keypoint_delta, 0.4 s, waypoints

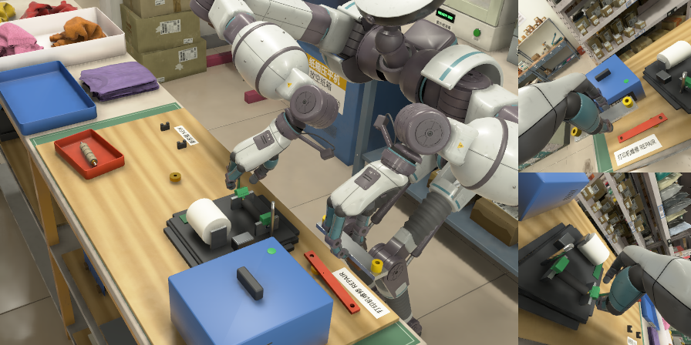R -9 854 1186, -25 90 35, -88 -6 -47, 21, tips 21 29 153, 23 86 154, 9 54 81. L 194 782 905, 0 100 0, 85 0 53, 25, tips 21 -35 156, 31 -81 157, 4 -81 157. Base. Camera 1815, 2 57 82, 100 -3 0

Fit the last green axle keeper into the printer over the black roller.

R475436518511507491503507486t500498500i499503500m499500510 L501499500487500493512500508t500462488i499517495m502518493 B500500500
